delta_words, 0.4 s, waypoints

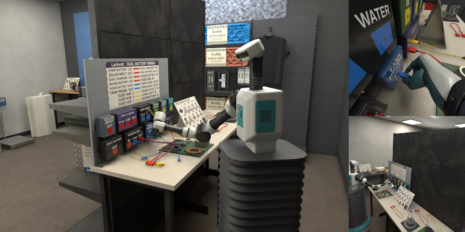R -170 528 1811, -52 82 25, 46 3 89, 0, tips 14 37 123, 16 59 125, 6 45 63, -10 43 55, -22 42 51. Base. Camera 1453, 0 21 98, 100 2 0

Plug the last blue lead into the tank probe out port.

R left 8 up 1 away 3 tipaway 0 close 1t505527488i506471486m500500500r500500500l501500500 B500500500
